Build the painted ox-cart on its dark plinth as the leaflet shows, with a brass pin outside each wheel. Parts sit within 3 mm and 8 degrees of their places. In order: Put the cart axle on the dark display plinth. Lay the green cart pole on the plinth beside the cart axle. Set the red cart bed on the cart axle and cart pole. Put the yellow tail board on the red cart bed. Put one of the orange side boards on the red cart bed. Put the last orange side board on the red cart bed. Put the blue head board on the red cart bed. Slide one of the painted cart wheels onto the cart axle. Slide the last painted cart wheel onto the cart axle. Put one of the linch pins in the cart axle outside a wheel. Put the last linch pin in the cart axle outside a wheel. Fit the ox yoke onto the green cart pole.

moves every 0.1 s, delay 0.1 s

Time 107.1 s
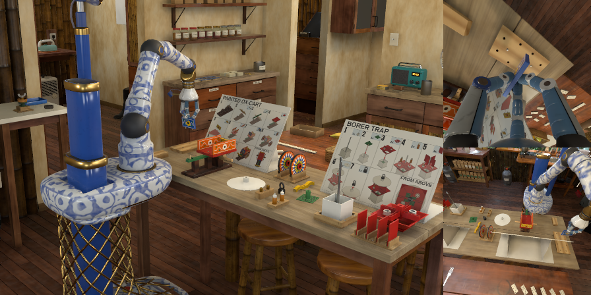C516 R460647879501600501563499577006t500486647i507505645m493506645e427562811

R477471474499495500500
R481477478499496500500
R487485485498497501500
R493491492498498501500
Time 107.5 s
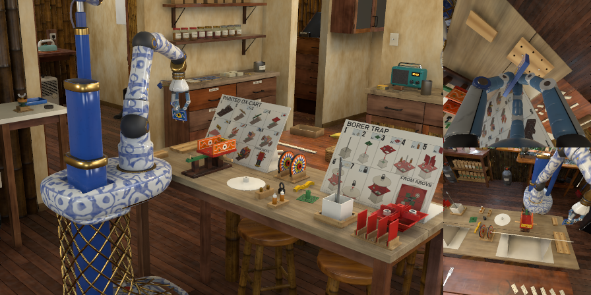C516 R450636868501600500558499581006t500485647i507505645m493506645e422553796

R497495497
hold
hold
hold
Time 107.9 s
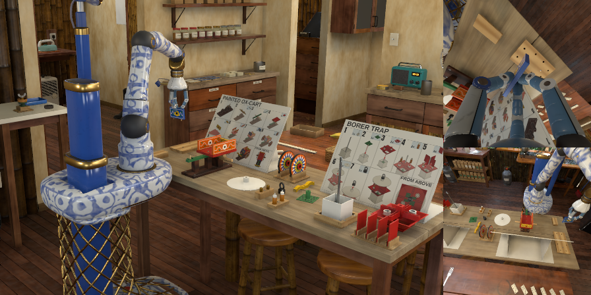C516 R449634867500600499557501582006t500485647i507505645m493506645e421552794

hold
hold
B499496500
B498488500
B496479500
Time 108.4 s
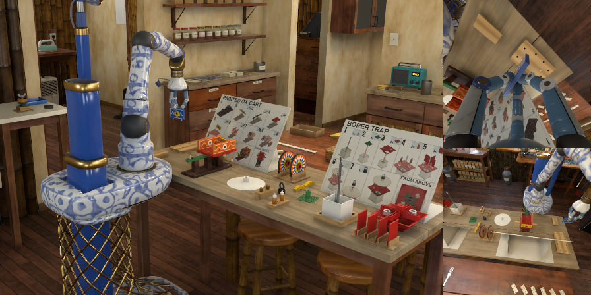C516 R449634867500600499557501582006t500485647i507505645m493506645e422552793

B495470500
B494463499
B492457499
B491451499
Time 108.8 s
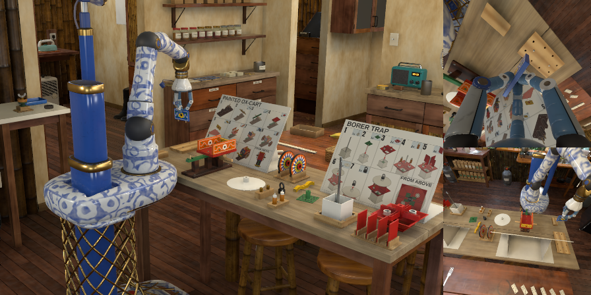C516 R456634857500600499557501582006t500485647i507505645m493506645e429552784

B491448500
B491445500
B490444499
B490444499
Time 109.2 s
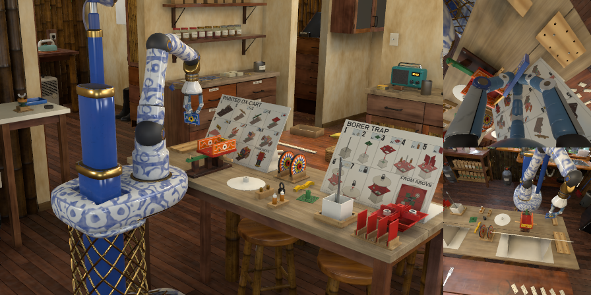C516 R469634838500600499557501582006t500485647i507505645m493506645e441552765

B490446499
R500500500 B491451500
B492455500
B493461500
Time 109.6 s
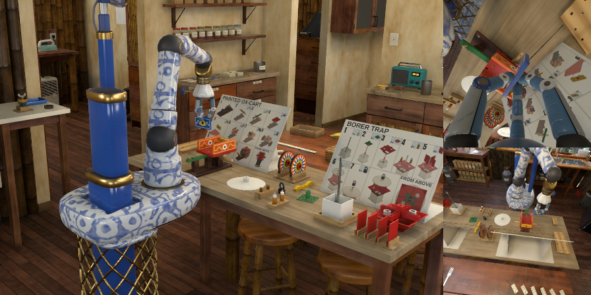C516 R482634819500600499557501582006t500485647i507505645m493506645e454552746

B495469499
B496476499
B498486500
hold
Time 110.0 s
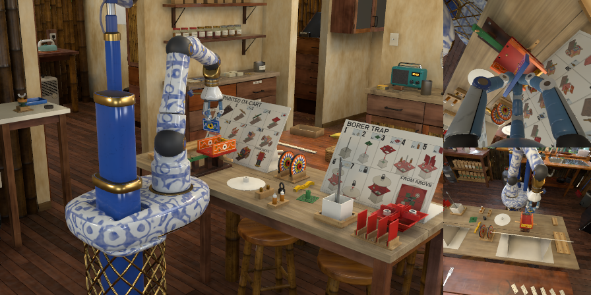C516 R490634807500600499558501582006t500485647i507505645m493506645e462552734

hold
hold
hold
R497500496500498500500
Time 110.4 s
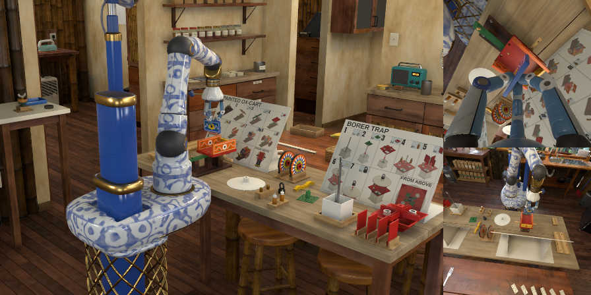C516 R491634806500600499558501582006t500485647i507505645m493506645e463552733

R493501492500495500500
R488503485500491500500
R484506480500488500500
R485511482499489500500
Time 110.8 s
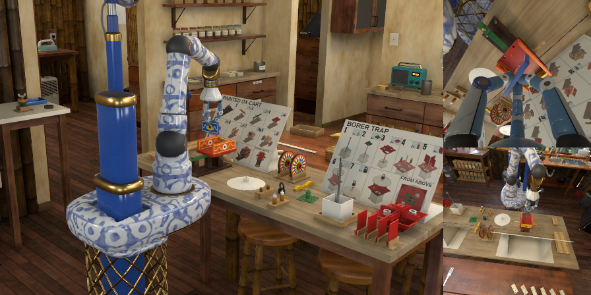C516 R488635802500600499551501586006t500485647i507505645m493506645e462551729

R489515487499492500500
R495513494499495501500
R498509497500498501500
hold
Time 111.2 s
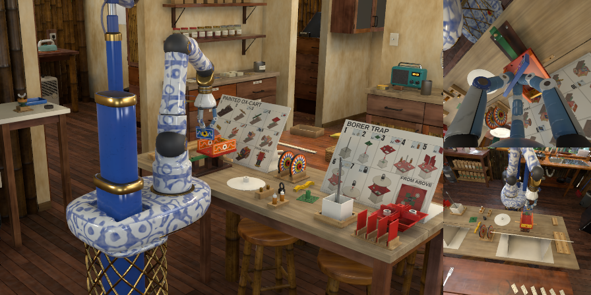C516 R483640797500600498540501592006t500485647i507505645m493506645e461549725

hold
R500500500
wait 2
Ri497496498m503495498
hold
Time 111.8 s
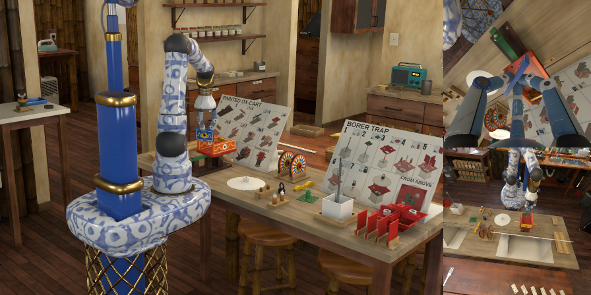C516 R483642797500600498540501592006t500485647i507505645m493506645e461549726

hold
R501500501498500500500i496496498m504497498
R502501502496500501500
R502502504494500501500
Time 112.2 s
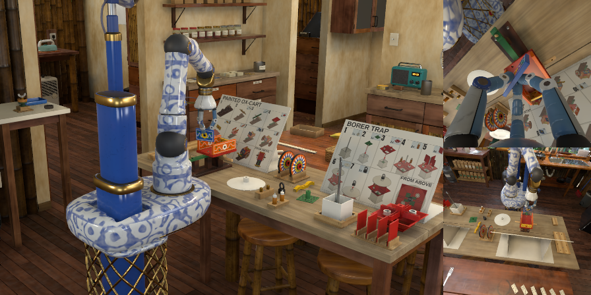C516 R483642797500600497540503592006t500485647i507505645m493506645e461549726

R502503504492501501500
R502504503494501501500
R502506502496501501500
R501507500499502501500
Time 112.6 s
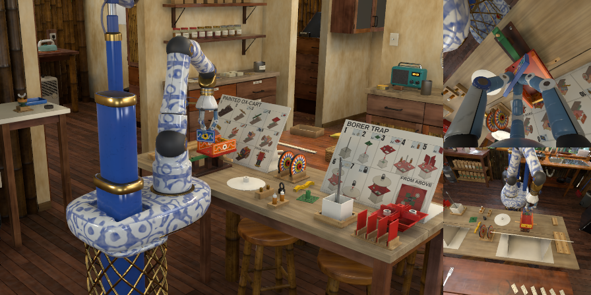C516 R484643798498599488541512590005t500486647i507505646m493506645e462552733

R500508500500506500500
R501509499500513500500
R501510499500518500500
R502510500500519500500
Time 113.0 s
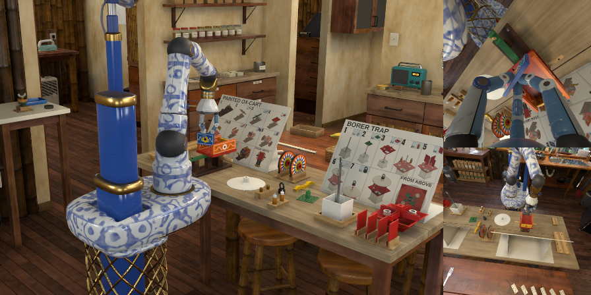C516 R484647798496599487552513584005t500486647i507505646m493506645e463553735

R501508500500518500500
R501506499500513500500
R500503499500507500500
R500501500500503500500
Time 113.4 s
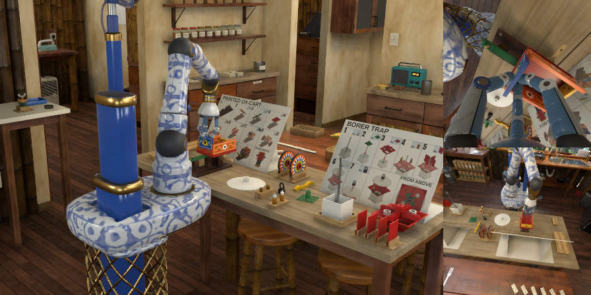C516 R485650798493599488570513570005t500486647i507505646m493506645e463554737

hold
hold
hold
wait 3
R500501499501501500500
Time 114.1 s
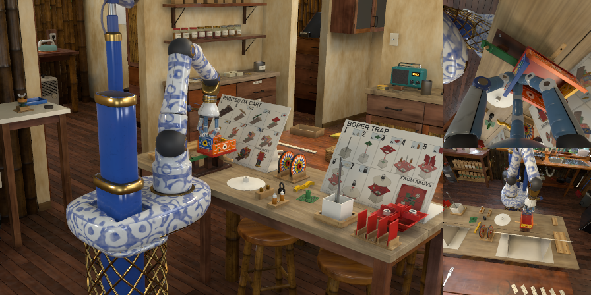C516 R485651798493599488571513569005t500486647i507505646m493506645e463554737

R500502499502501499500
R501503499
R500504499501500499500
R500505499
